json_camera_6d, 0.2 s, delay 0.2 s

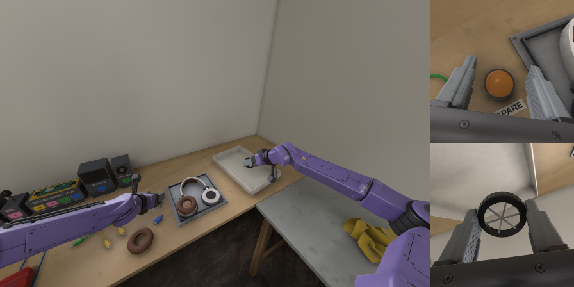R 176 95 718, -41 26 88, -90 5 -43, 54. L -269 231 641, 6 15 99, 100 4 -7, 60. Base. Camera 570, 0 -86 -51
{"right": {"position": [0.176, 0.095, 0.718], "rotation": [0.158, 0.964, -0.216, -0.900, 0.051, -0.432], "gripper": 0.054}, "left": {"position": [-0.269, 0.231, 0.641], "rotation": [0.050, -0.988, 0.146, 0.997, 0.040, -0.069], "gripper": 0.060}, "base": [0.000, 0.000, 0.000]}

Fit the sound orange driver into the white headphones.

{"right": {"position": [0.176, 0.095, 0.718], "rotation": [0.158, 0.964, -0.215, -0.900, 0.051, -0.432], "gripper": 0.049}, "left": {"position": [-0.268, 0.241, 0.648], "rotation": [0.050, -0.988, 0.144, 0.997, 0.040, -0.070], "gripper": 0.060}, "base": [0.000, 0.000, 0.000]}
